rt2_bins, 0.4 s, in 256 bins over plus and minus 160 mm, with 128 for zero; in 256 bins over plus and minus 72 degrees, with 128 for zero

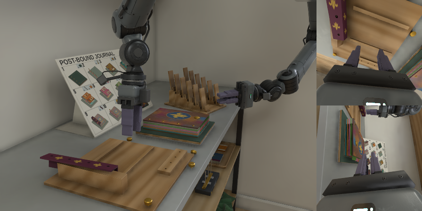R 290 -26 934, 77 64 -7, 0 10 100, 13. L 457 353 925, -2 17 -99, 12 -98 -17, 51. Base. Camera 87 997 1220, 39 -87 -29, -91 -41 -1

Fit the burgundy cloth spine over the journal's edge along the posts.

0 128 128 128 128 128 128 219 128 128 128 128 128 128 117 141 155 128
